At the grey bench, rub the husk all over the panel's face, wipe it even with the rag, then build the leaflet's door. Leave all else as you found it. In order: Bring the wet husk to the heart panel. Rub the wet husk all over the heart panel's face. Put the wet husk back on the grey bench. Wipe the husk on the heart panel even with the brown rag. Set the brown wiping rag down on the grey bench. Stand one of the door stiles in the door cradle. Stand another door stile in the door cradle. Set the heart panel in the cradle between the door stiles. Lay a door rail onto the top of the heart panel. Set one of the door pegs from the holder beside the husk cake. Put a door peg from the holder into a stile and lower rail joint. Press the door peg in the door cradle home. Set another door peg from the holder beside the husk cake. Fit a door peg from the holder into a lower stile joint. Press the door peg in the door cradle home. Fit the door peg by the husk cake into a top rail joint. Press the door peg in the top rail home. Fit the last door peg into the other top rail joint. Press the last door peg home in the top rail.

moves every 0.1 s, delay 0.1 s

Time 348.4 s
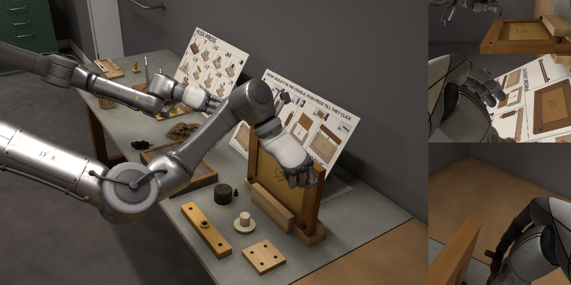C532 R551646436524596514552500415002t518537622i519564623m507548568r489546561e459620395 L509654538587546517463537585054t513484634i525415635m506414635r489413631e371626561

hold
Rt500505499m500501499
Rt499503499i500497499m500501500
R499499501t499502499m500500502r500499502
R500499502499502501500m500499504r500499503
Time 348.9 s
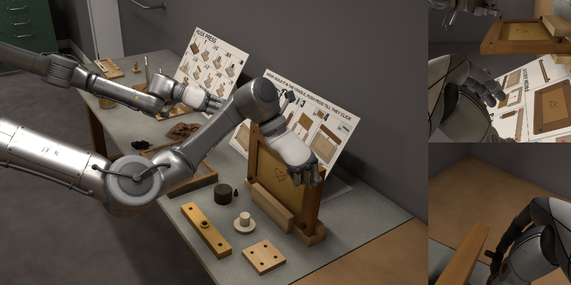C532 R553645437523596514552500414003t517537622i519564623m507549568r489546561e459619398 L509654538587546517464537585054t513484634i525415635m506414635r489413631e371626561

R500498503498504502500t500503499r500499503
R500498503498504502500t500503499m500499502
R500498502499503502500
R500499502
R500498501
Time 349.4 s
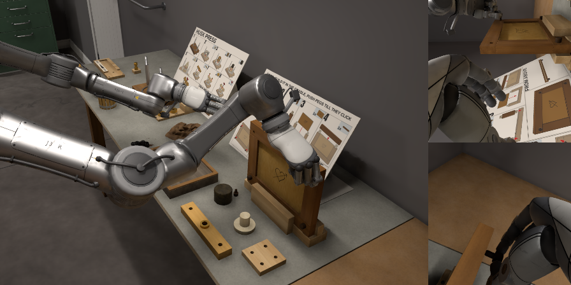C532 R554646438521597511547500412003t517537622i519564623m507547572r489545564e461616403 L509654538587546517464537585054t513484634i525415635m506414635r489413631e371626561

hold
R499498500
hold
hold
R499499501
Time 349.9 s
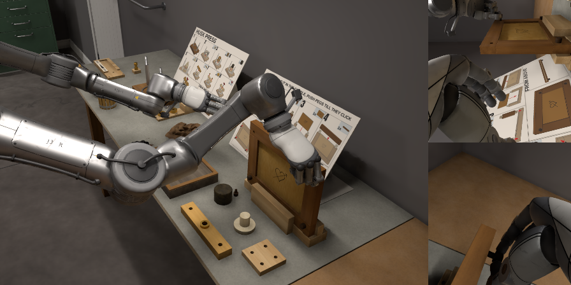C532 R555645438521597511547500412003t517537622i519564623m507547572r489545564e461616404 L509654538587546517464537585054t513484634i525415635m506414635r489413631e371626561

R501498501
R502498502499500502500
R503498503498500503500
R503497504498500503500
R503497504498500503500t500502500i500499500m500500501r500500501
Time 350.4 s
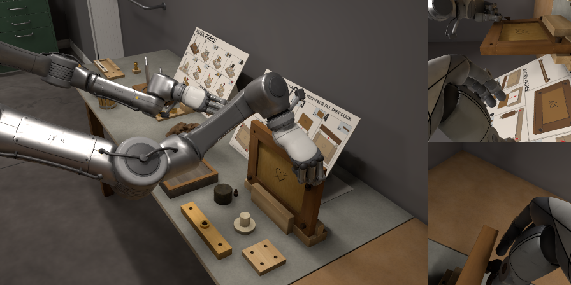C532 R557645439518598509547500412000t518539621i519561622m507547572r489545564e462612408 L509654538587546517464537585054t513484634i525415635m506414635r489413631e371626561

Rt500499501i500501501m500500508r500498507
Rt500502501i500498501r500498507
Rt500503501i500497501
Ri500496501
Rt501504500i501495500
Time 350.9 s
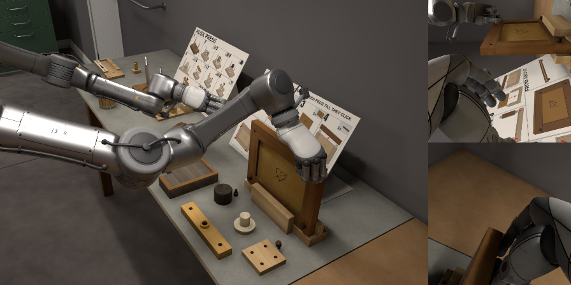C532 R557645440516598508547500412000t518541622i519559624m507547580r489543571e463611410 L509654538587546517464537585054t513484634i525415635m506414635r489413631e371626561

Rt500501499i500499499
Rt501505499i501496498m500500499r500500499
Rt501506498i501495497m500500496r500500497
Rt500503499i500497499
Ri500497499m500500497r500500497
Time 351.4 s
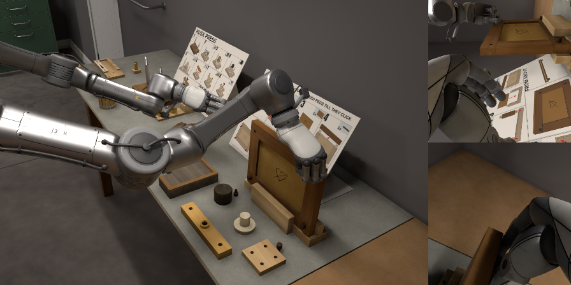C532 R557645440516598508547500412000t519545622i520557623m507547577r489543569e463611410 L509654538587546517464537585054t513484634i525415635m506414635r489413631e371626561

Rm500500497r500501497
R497499500t500501500i500499499r500500498
R495499499t499495500i499505500m499500501r500500502
R494498498t498488500i498513500m499499504r500500505
R494498497t498487500i498514500m500499504r500500505
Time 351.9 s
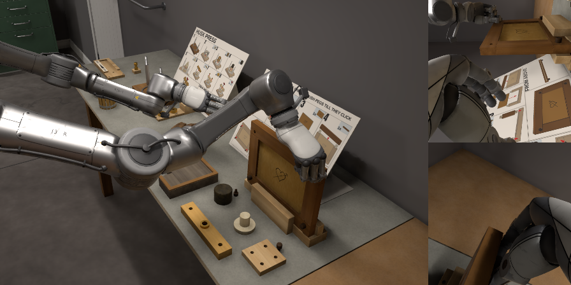C532 R557645439516598508547500412000t518541622i519560623m507547575r489543568e462612409 L509654538587546517464537585054t513484634i525415635m506414635r489413631e371626561

R491498496m500499503
R487498494m500500502
R483497491m500501502
R479496488
R482496490
